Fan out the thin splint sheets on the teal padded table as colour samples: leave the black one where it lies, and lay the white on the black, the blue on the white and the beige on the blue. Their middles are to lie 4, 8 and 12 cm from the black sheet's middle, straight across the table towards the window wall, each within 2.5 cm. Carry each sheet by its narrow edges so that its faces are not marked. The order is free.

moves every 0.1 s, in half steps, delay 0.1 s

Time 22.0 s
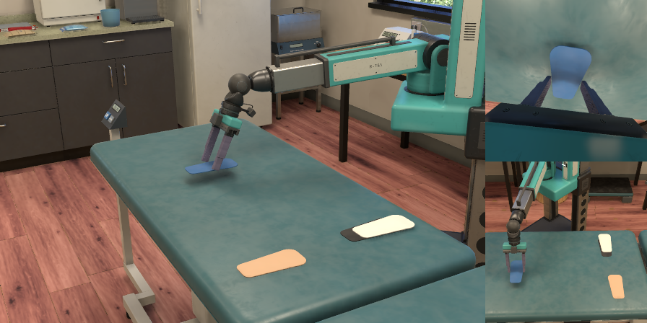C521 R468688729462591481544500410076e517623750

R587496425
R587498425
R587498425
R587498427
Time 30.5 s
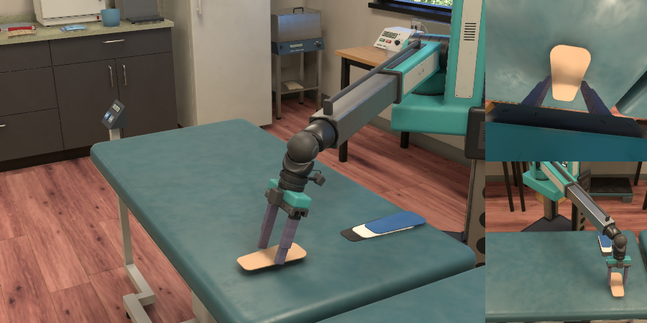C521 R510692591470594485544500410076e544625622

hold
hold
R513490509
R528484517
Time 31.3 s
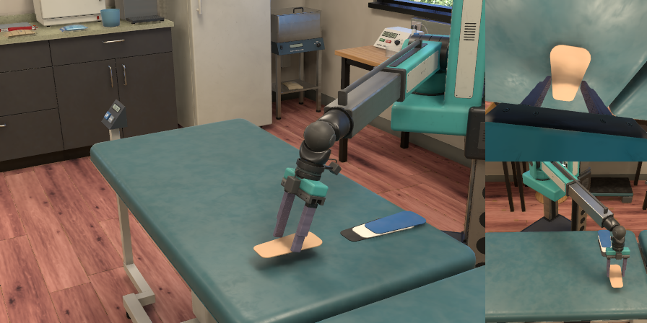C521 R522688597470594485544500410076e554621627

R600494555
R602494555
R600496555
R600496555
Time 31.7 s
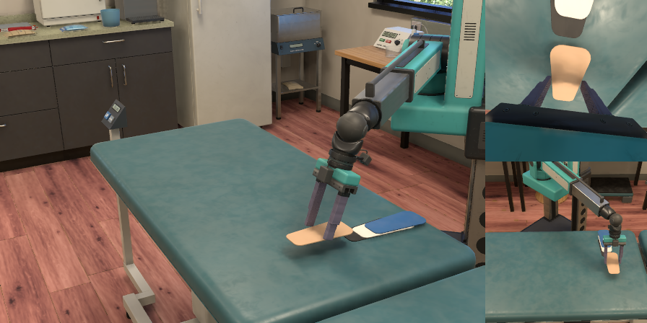C521 R543687609470594485544500410076e574620640

R600498555
R600498555
R600500555
R600502555502502498500
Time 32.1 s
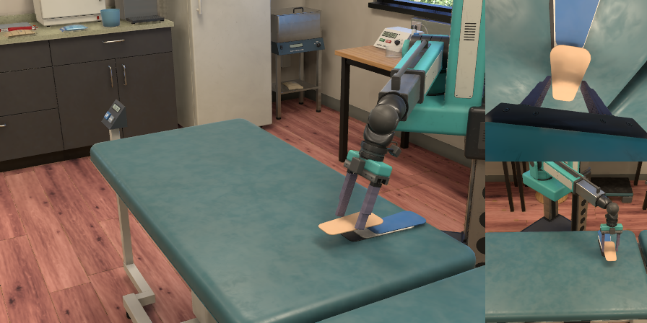C521 R565686620470594485544500410076e593619652

R602504555
R599506553
R597508553
R591512552
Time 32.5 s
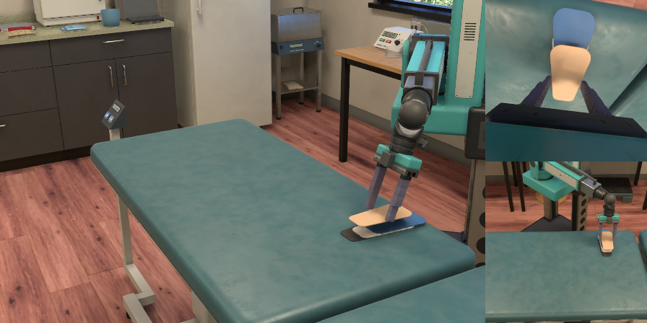C521 R586687632470594486544500410076e613619664

R576518543
R559522532
R540524520
R523526512
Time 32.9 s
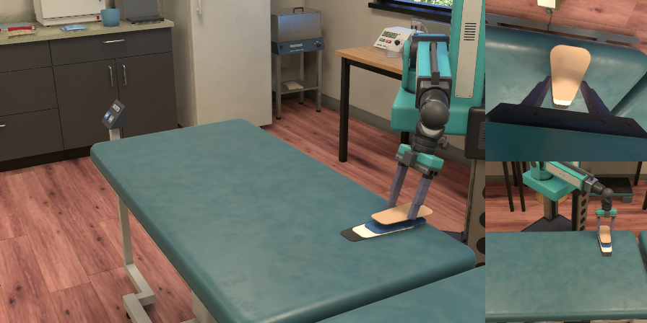C521 R601691640470594486544500410076e627622674

R511520505
R504512502
hold
hold
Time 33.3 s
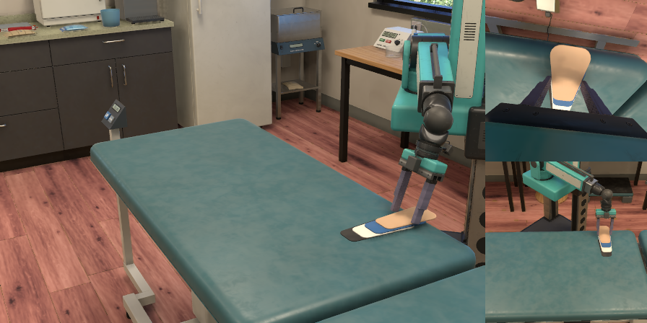C521 R604695641470594486544500410076e630626675

hold
R498500502500500500520
hold
R500500500
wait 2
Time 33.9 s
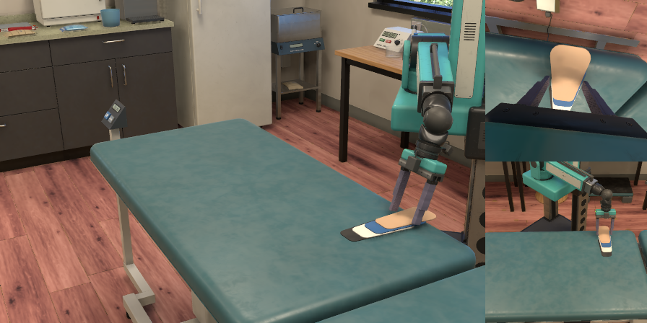C521 R603695641470594486544500410095e630626675

hold
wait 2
R500484500
R500464500
R500444500
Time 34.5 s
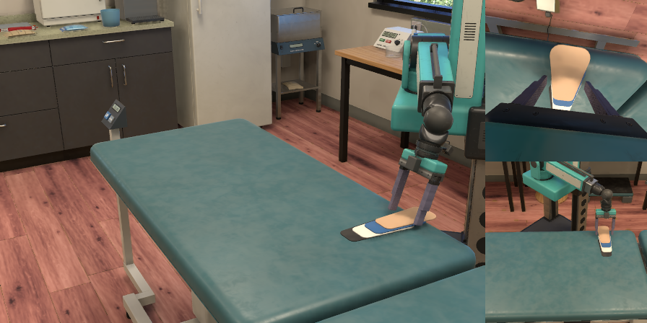C521 R604694641470594486544500410096e630625675

R500428500
R498420500
R498422502
R500438500
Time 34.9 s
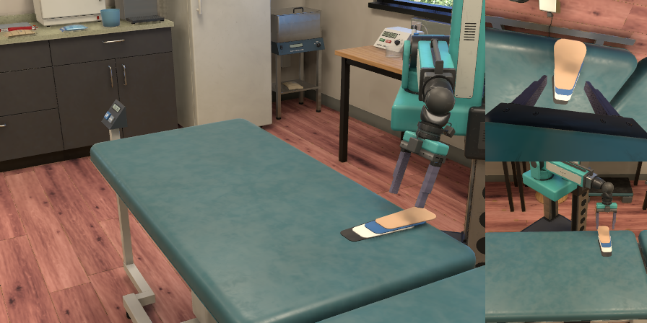C521 R604680641471595486544500410096e630613675

R500458500
R500480500
hold
hold
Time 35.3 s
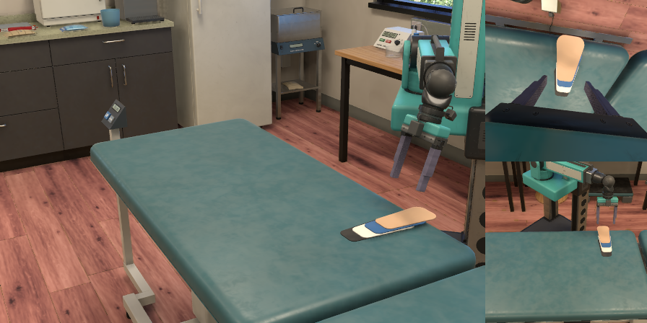C521 R604670641471595486544500410096e630605675

hold
hold
hold
hold
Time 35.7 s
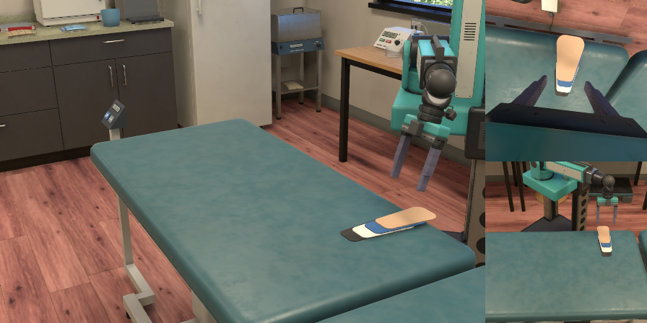C521 R604670641471595486544500410096e630605675

hold
hold
hold
hold
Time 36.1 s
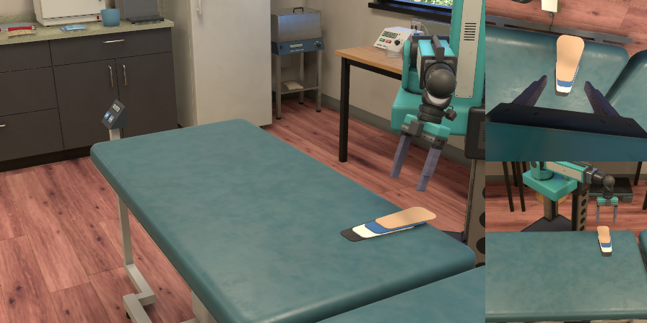C521 R604670641470595486544500410096e630605675

done
